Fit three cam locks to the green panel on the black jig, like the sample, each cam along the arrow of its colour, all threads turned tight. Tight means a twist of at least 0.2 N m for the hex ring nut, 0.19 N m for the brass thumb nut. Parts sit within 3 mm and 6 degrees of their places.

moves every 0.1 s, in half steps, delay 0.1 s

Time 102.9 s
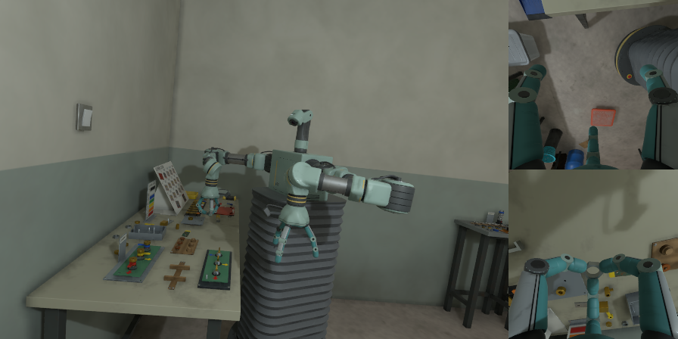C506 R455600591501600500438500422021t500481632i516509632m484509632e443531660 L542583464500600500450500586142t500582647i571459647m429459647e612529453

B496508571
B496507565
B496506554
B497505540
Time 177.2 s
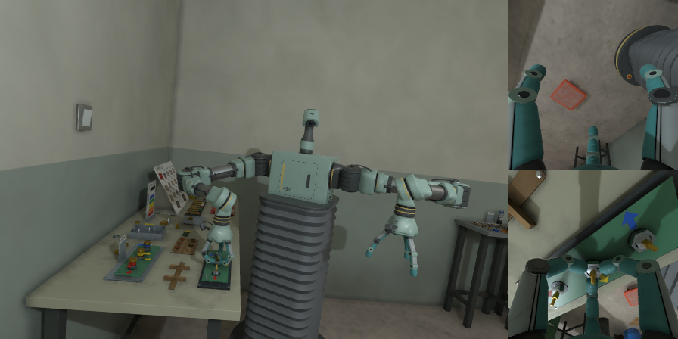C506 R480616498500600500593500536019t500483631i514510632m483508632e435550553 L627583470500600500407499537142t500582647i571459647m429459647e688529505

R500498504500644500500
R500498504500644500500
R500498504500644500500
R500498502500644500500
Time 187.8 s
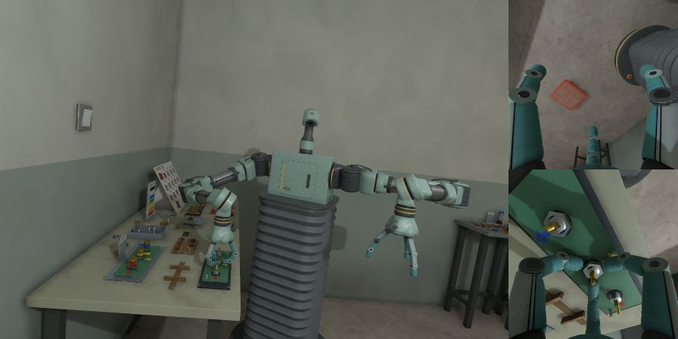C506 R480616498500600500560500420033t500475633i521512632m479512633e439563555 L627583470500600500407499537142t500582647i571459647m429459647e688529505

R500496502500360500500
R500496502500358500500
R500498502500358498500
R500498502500358498500
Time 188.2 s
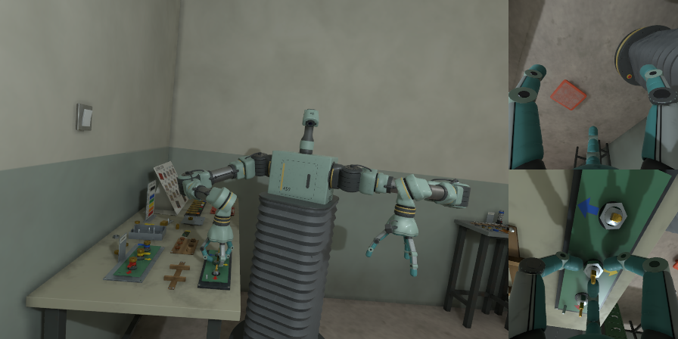C506 R480616499500600500600500505033t500475633i521512632m479512633e436553553 L627583470500600500407499537142t500582647i571459647m429459647e688529505

R500498502500358498500
R500498502500358500500
R500498504500358500500
R500498504500358500500
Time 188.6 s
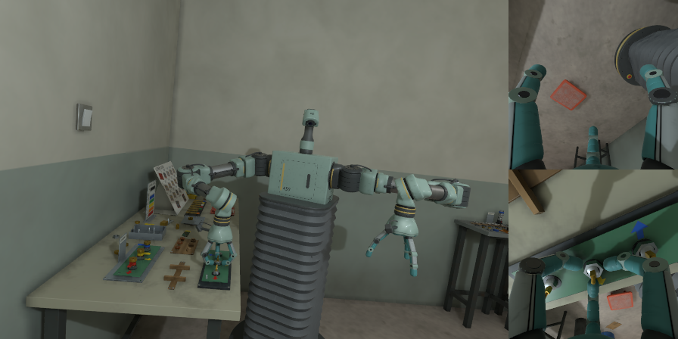C506 R480616499500600501569500572033t500475633i521512632m479512633e435548552 L627583470500600500407500537142t500582647i571459647m429459647e688529505

R500498502500358498500
R500498502500358498500
R500498502500358498500
R498496502498358500500
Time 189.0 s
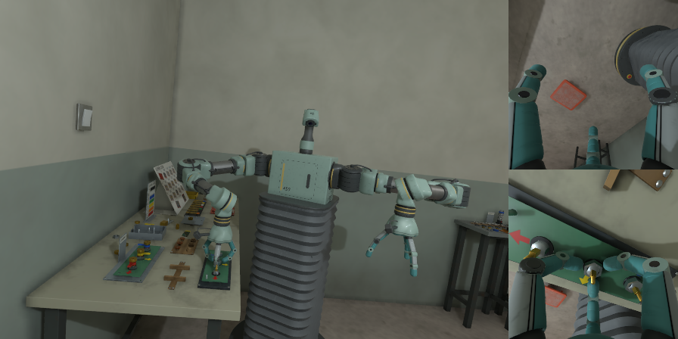C506 R480616498500600501489499599033t500475633i521512632m479512633e435541550 L627583470500600500407500537142t500582647i571459647m429459647e688529505

R500498502498358500500
R500498504500358500500
R500498504500358500500
R498496502500358500500
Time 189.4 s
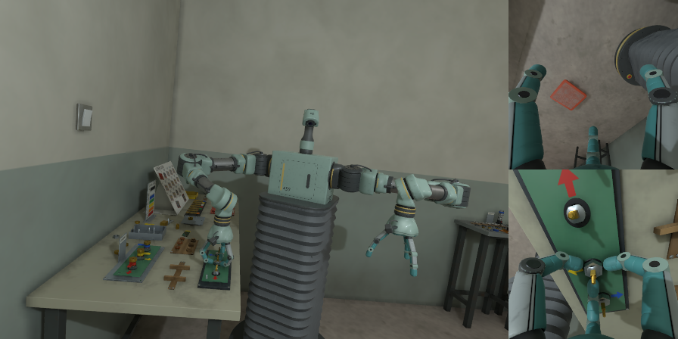C506 R480616499500600500417500555033t500475633i521512632m479512633e435534548 L627583470500600500407500537142t500582647i571459647m429459647e688529505

R500498502500358498500
R500498502500358498500
R500498502500358500500
R498498502500358500500
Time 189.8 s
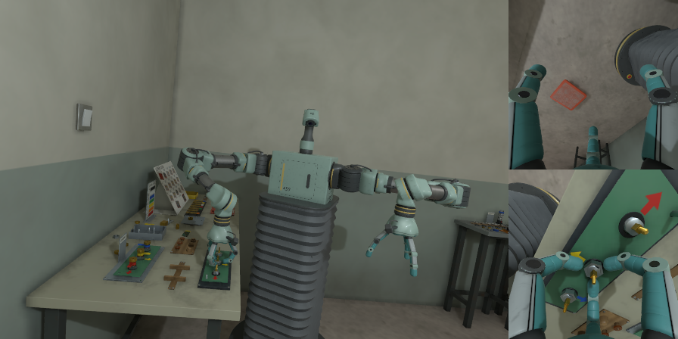C506 R480616499500600500404500472033t500475633i522512632m479512633e436529547 L627583470500600500407500537142t500582647i571459647m429459647e688529505

R500498502500384500500
R500498502500432500500
R500498504500474500500
hold
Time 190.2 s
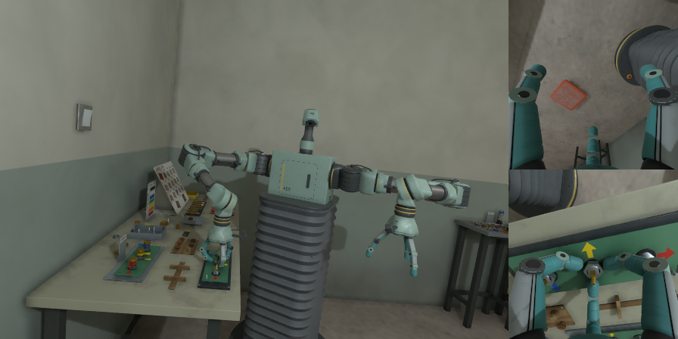C506 R480616499500600500439500421033t500475633i522512632m479512633e438524545 L627583470500600500407499537142t500582647i571459647m429459647e688529505

hold
hold
Rt500506500i496498500m505497500
R500496500
Rm505497500
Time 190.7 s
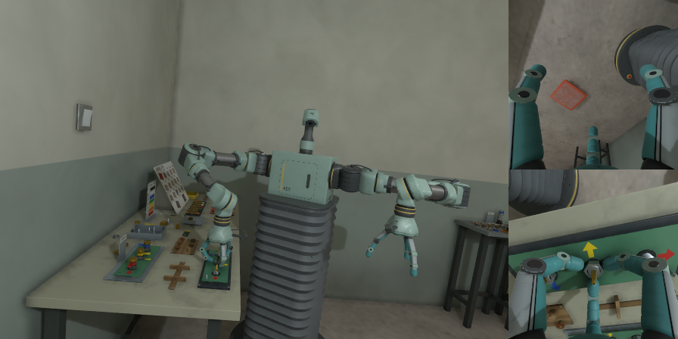C506 R480616499500600500439500421026t500479633i519511632m482511633e438524545 L627583470500600500407499537142t500582647i571459647m429459647e688529505

Rt500503500i496498501m505497500
Rt500503500i496498501m505497500
Rt500498500i496497500m500500499
Rt500503497i495497496m506497495
Rt500511492i485491488m517491487
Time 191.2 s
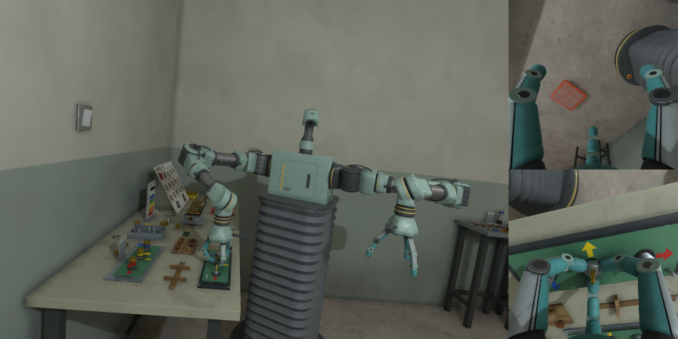C506 R480616498500600500439500421022t500480633i516509634m484509634e438524545 L627583470500600500407500537142t500582647i571459647m429459647e688529505

Rt500515490i481490484m520488484
Rt500513492i483491487m519489486
Ri483490486m519489485
Rt500513491i482490486
R500500504500526500500
R500500504500570500500m519488485
R500500504500612500500
R500500504498632500500t500515490i480489483m521487482
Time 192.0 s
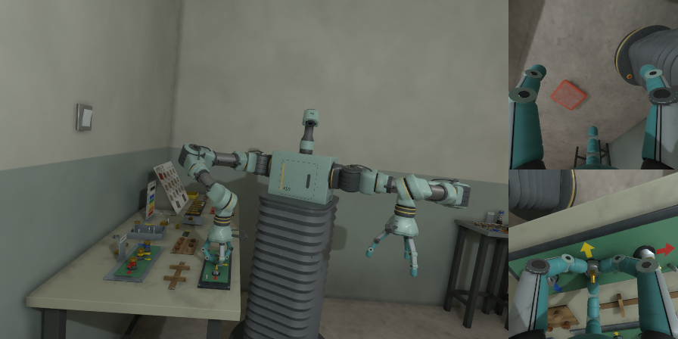C506 R480616498500600500428500431019t500482632i515509632m485509632e438525545 L627583470500600500407499537142t500582647i571459647m429459647e688529505

R500500502498638500500t500516489i479488481m522486481
R500500502498638500500
R500500502500638500500t500517488i478487480m523486480
R500498502500638500500m524485479
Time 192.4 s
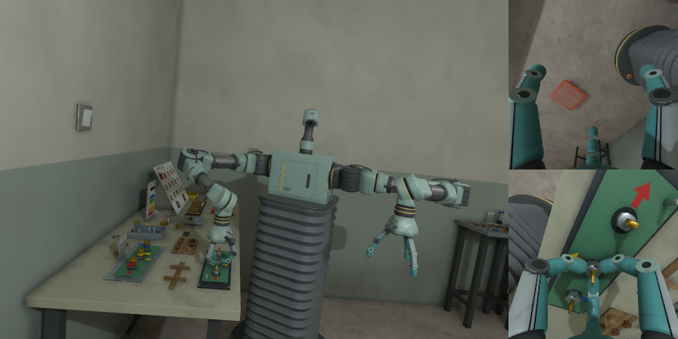C506 R480616498500600500400500506019t500482632i515509632m485509632e436530547 L627583470500600500407500537142t500582647i571459647m429459647e688529505

R500498502500640500500i477487478m524485478
R500498502500640500500t500518487
R500500502500638502500i476486477m525484477
R500498502500638502500
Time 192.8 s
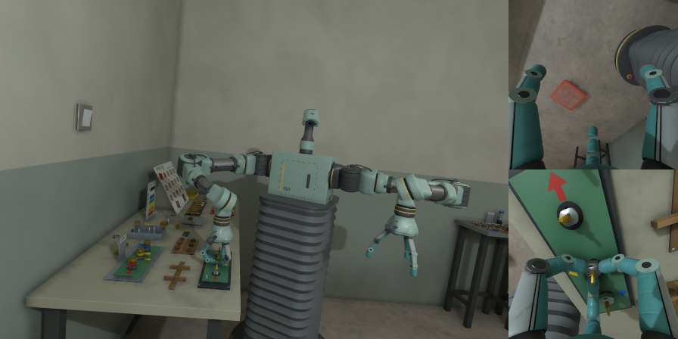C506 R480616498500600500439500579019t500482632i515509632m485509632e435536549 L627583470500600500407499537142t500582647i571459647m429459647e688529505

R500498502500638502500
R498498502500638500500
R498500502500638500500t500517488i478487479m523485479
R498500502500638502500t500515490i480489482m521486482
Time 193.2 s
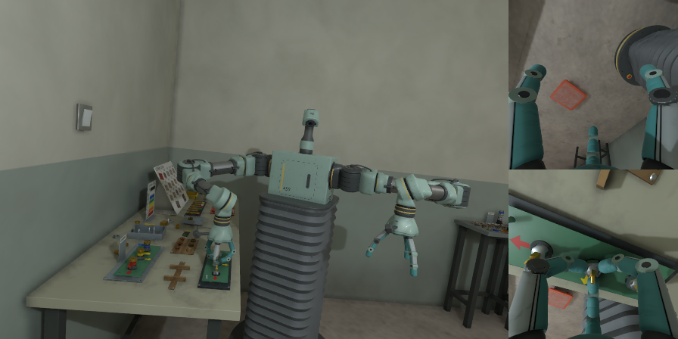C506 R480616498500600500518500598019t500482632i515509632m485509632e435542551 L627583470500600500407499537142t500582647i571459647m429459647e688529505

R498500502500622502500t500514490i481489483m520487483
R498500502500592502500t500516489i479488481m522486481
R498500502500564500500t500518487i476487478m524485478
R498500502500550500500t500519486i475486476m525484476
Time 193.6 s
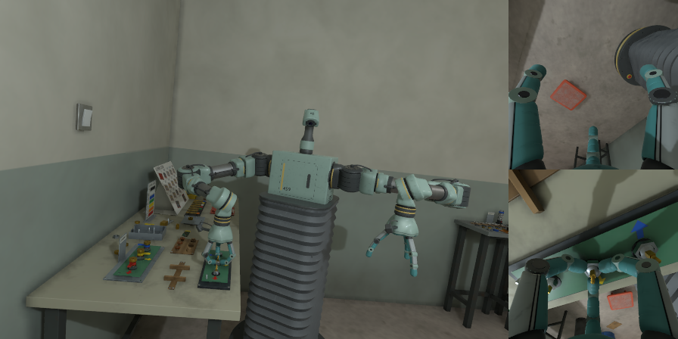C506 R480616498500600500580500560019t500482632i515508632m485509632e435548552 L627583470499600500407499537142t500582647i571459647m429459647e688529505

R498498504500546500500
R498498504500546500500
R498500504500546500500
R498500504500546500500
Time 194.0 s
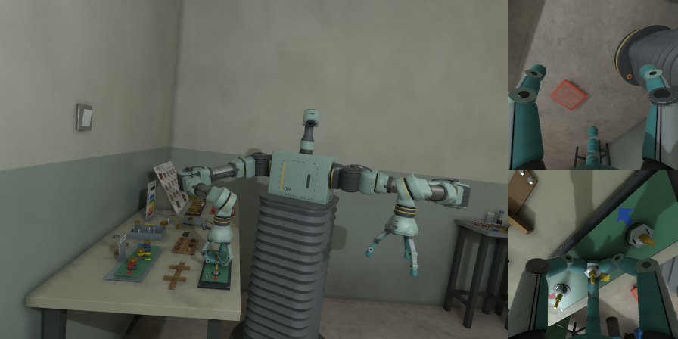C506 R480616498500600500594500534019t500482632i515508632m485509632e435551553 L627583470500600500407499537142t500582647i571459647m429459647e688529505

R498500504500546500500
R498500504500546500500
R498500504500548500500
R498500504502548500500
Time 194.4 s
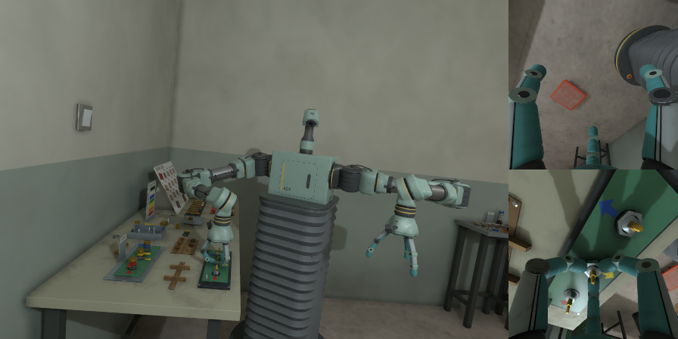C506 R480616498500600500600500507019t500482632i516508632m485509632e436553553 L627583470499600500407499537142t500582647i571459647m429459647e688529505

R498500504502540500500i474487475m524483476
hold
hold
Rm523481477
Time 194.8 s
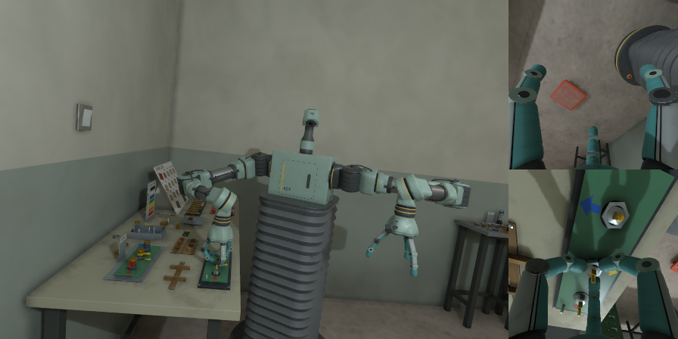C506 R480616498500600500599500485020t500482632i517508633m486510633e436555553 L627583470500600500407499537142t500582647i571459647m429459647e688529505

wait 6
Ri472489474m522480476
hold
hold
Rt500510494i484493489m513489490
